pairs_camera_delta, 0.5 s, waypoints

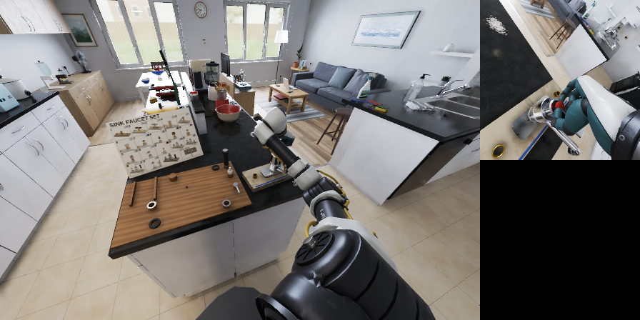R 192 -52 784, 0 78 63, 69 -45 56, 7, tips 18 29 106, 18 57 108, 6 45 63, -10 43 56, -22 42 51. Base. Head -42 38. Camera 624, 0 -78 -63

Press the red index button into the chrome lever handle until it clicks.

position x=+0 y=+4 z=+4 rotation rx=+0.1 ry=+0.0 rz=+0.0 grip=-7 thumb thumb_x=+0 thumb_y=+2 thumb_z=-2 index index_x=+1 index_y=-5 index_z=-3 middle middle_x=+0 middle_y=+0 middle_z=+0 ring ring_x=+0 ring_y=+0 ring_z=+0 little little_x=+0 little_y=+0 little_z=+0 | base forward=+0 left=+0 turn_left=+0.0
